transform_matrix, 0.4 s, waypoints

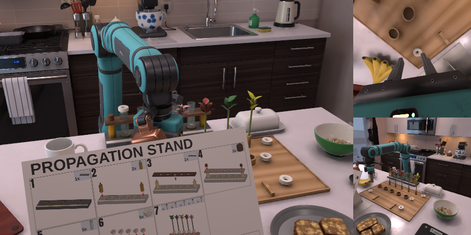R 729 149 115, -1 0 -100, 46 89 0, 46. Camera 1488 79 582, -90 14 -42, 15 99 -1
matrix: -0.890 0.456 -0.008 0.729 0.456 0.890 0.000 0.149 0.008 -0.004 -1.000 0.115; gripper: 0.046

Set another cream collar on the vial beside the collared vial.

matrix: -0.886 0.463 0.002 0.754 0.463 0.886 -0.003 0.156 -0.003 -0.001 -1.000 0.067
